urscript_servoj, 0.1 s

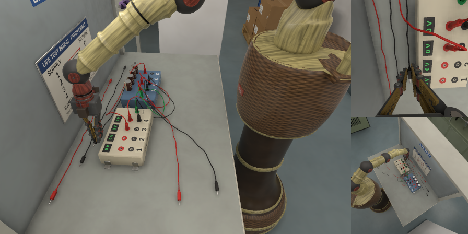R joints -7 66 34 26 6 53 -78, 809 114 78, 0 8 -100, -99 16 1, 11. Torso joints 410. Base. Camera 550 734 730, -7 -73 -68, -100 9 0
servoj([-0.1151, 1.1559, 0.5869, 0.4615, 0.1058, 0.9238, -1.3589])
rq_move(234)
set_torso([0.410])
set_base([0.000, 0.000, 0.0000])

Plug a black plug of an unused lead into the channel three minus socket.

servoj([-0.1189, 1.0091, 0.6357, 0.5472, 0.0981, 0.9422, -1.3535])
rq_move(255)
